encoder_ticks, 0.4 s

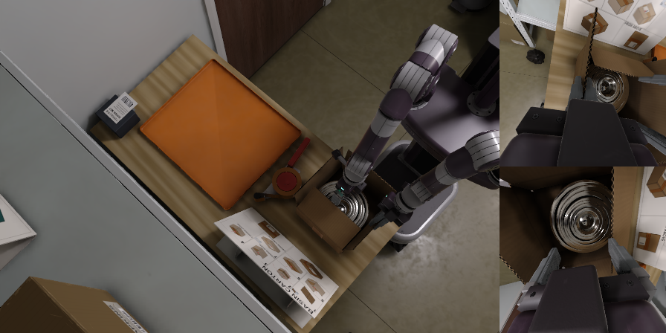R joints -10 -7 71 75 0 34 -80, 427 -127 1024, 12 2 -99, 99 0 12, 94. L joints -29 14 43 111 20 -27 12, 443 14 1017, 61 -16 -77, 0 -98 20, 7. Torso joints 810. Base. Camera 875 24 2649, -17 -26 -95, -71 70 -7
1936,1972,2856,2899,2043,2429,1140,94,1712,2203,2533,3313,2281,1737,2180,7,810,0,0,2048

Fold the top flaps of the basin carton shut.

1911,1825,2760,3127,2036,2451,1172,94,1714,2193,2562,3291,2279,1742,2184,0,814,0,0,2048
